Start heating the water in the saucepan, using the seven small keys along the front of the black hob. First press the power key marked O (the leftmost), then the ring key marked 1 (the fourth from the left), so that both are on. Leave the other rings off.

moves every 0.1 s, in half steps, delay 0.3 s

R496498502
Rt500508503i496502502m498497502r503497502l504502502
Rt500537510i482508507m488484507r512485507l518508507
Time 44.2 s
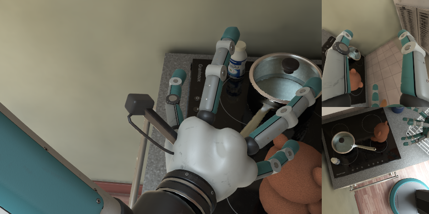C549 R521594332548508587588501452158t500410647i585472647m553573647r447573647l415472647e427513299

R498498501t500569507i461516510m475466510r526467510l538517510
Rt500590489i450520507m468457507r533458507l549522507
Rt500578476i455517502m471461502r531461502l545520502
Rt500545479m482476499r519476499l528512499
Ri494503500m496495500r504495500l507503500
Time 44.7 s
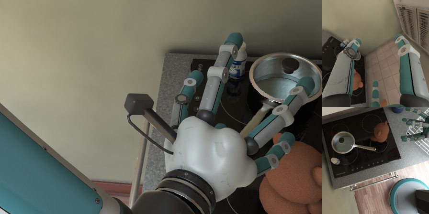C549 R521594332548507587588501452118t500445657i570479653m543559653r458560653l430479653e427513299

Rt500506495i498501499m498498499r501498499l502500499
Rt500496502i494501492m496495492r502495492l506499492
Rt500488508i492499473m496493473r503493475l511498474
Rt500485510i497497459m499498459r499498458l503495458
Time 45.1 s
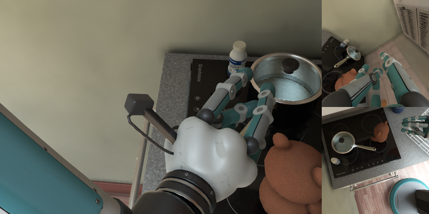C549 R521594332548507587588501452036t500520635i528495656m516524656r485525656l470497656e427513299

Rt500483510i504496464m504504462r496503464l496495464
Ri508496478m502505478r497505475l491495478
Ri504498491m502503490r498503490
Ri503499497m502503497r498503497l497499497
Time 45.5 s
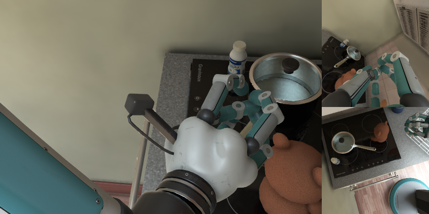C549 R521594332548507587588501452021t500515638i518496631m513515633r487516634l483496632e427513299

Ri502499499r499501498l499500498
R493502510498502505500
R488506523496504515500
R484510538492508526500
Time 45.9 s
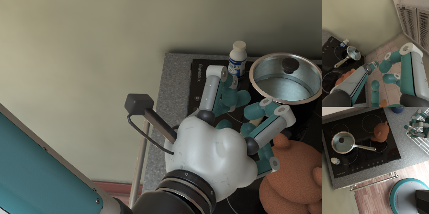C549 R521594332548507587588501452018t500501646i524492609m515520609r485521609l475492610e427513299

R478518549490510535500
R473526558487516543500
R470532564484522549500
R467534569483526551500
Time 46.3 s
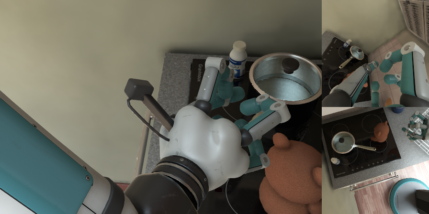C549 R520596336550515585586509449020t500500646i526491609m516522609r484521608l475492608e424510302

R466534572483528549500
R466536572483532545500
R465538575482536543500
R465538575485540540500
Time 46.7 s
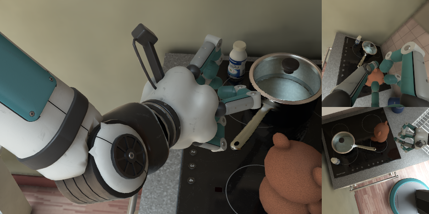C549 R514603349552542575570531435020t500500646i526491609m516522609r484521608l475492608e414502312

R467538574486542533500
R471536568487540525500
R473534558489536520500
R476532554493534514500
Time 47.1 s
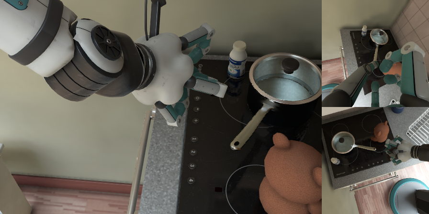C549 R507612365551567555538540416020t500500646i526491609m516522609r484521608l475492608e405498322

R480534553495534509500
R479536551496534506500
R483534545499530503500
R487528539502524499500
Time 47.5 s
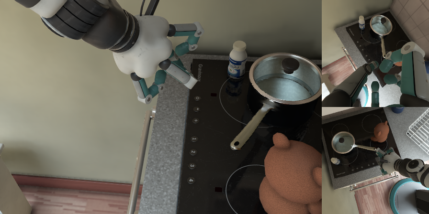C549 R501621378552578534507536407020t500500646i526491609m516522609r484521608l475492608e403498331

R489526534504522498500
R489532540505526498500
R488544551508532494500
R486556561512536492500
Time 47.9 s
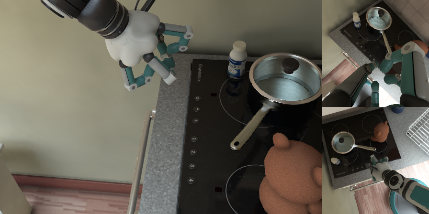C549 R498628388556580521485535407020t500500646i526491609m516522609r484521608l475492608e406501340

R486560566517540490500
R486566566523540488500
R486570567527540486500
R487574569532540488500
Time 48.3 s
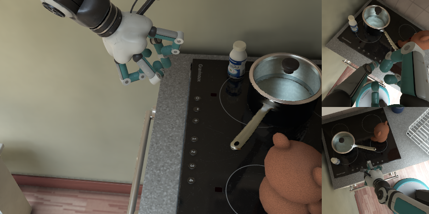C549 R496638399563577512466541415020t500500646i526491609m516522609r484521608l475492608e411508352

R489578573536540488500
R491574568536536488500
R491566559535530491500
R494552544530524493500
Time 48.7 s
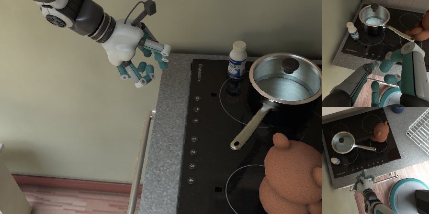C549 R493653414572569505447559439020t500500646i526491609m516522609r484521608l475492608e415523370

R494538531522516495500
R497522517514508496500
hold
hold
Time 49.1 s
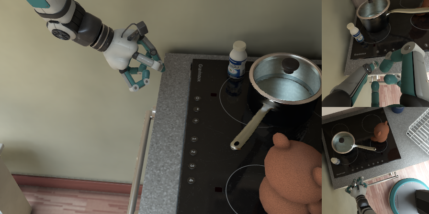C549 R492668428578563503441575469020t500500646i526491609m516522609r484521608l475492608e415539384

hold
R499498498
R499498498
hold
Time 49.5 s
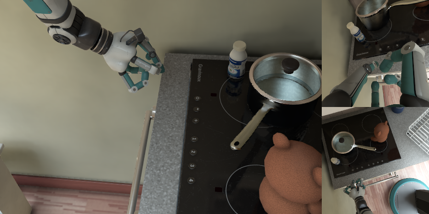C549 R492671430579561504441577476020t500500646i526491609m516522609r484521608l475492608e415543386

R498496496
hold
hold
hold
R520510495502504510500
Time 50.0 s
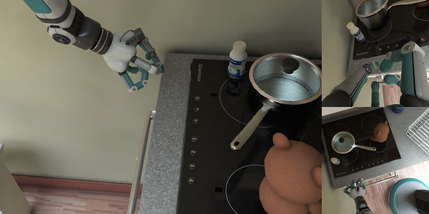C549 R491671430579561504441577476020t500500646i526491609m516522609r484521608l475492608e415543386

R542524492504506518500
R560534488506508524500
R569542487507508525500
R567546488506508528500
R559546489505506526500
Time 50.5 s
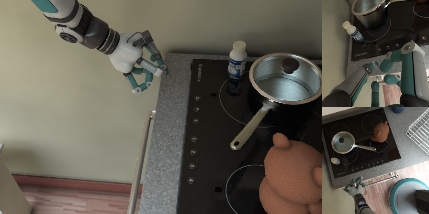C549 R496673430575566503436573478020t500500646i526491609m516522609r484521608l475492608e419544385

R547542492505506522500
R534538493506506517500
R520530495503502512500
R512522497502500505500
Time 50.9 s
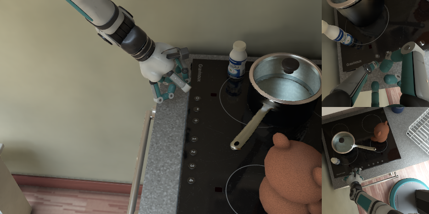C549 R509684427560580502421560485020t500500646i526491609m516522609r484521608l475492608e429553380

R505518498
R501516497
R499508498500500500500
hold
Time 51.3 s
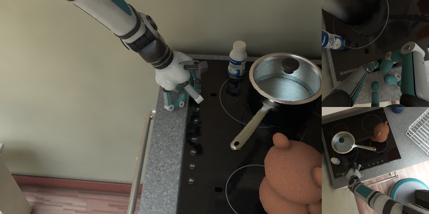C549 R515691427553585503416553489020t500500646i526491609m516522609r484521608l475492608e434561378

Rt500499501
hold
R497506497
R494492496t500498501
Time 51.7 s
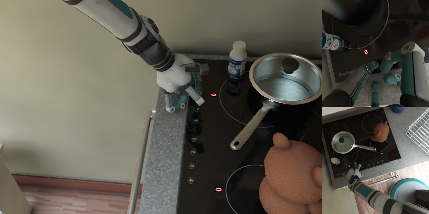C549 R515693427553585503416553489020t500501646i526491609m516522609r484521608l475492608e434562379

R490478493
R480464480499500498500
R468458462500500496500
R463462438500500496500t500501499
R466472419500500496500
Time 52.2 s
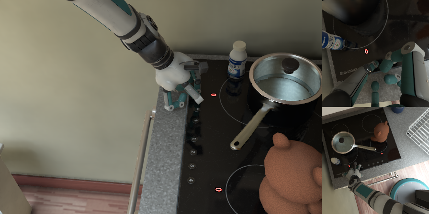C549 R514690426553585503416553489020t500499647i526491609m516522609r484521608l475492608e434560378

R479488409
R495504406
R510518414499500503500
R519528430500500504500
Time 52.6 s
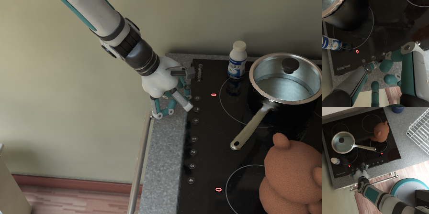C549 R507683412556583503418556489020t500500646i526491609m516522609r484521608l475492608e432546374

R517532451500502504500
R512532473500500504500
R505528487499500503500
R502522495
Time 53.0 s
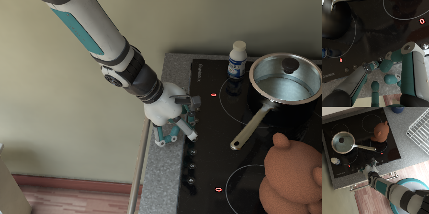C549 R510688395554584503416554489020t500500646i526491609m516522609r484521608l475492608e437544366

R499512498
hold
Rt500499501
hold
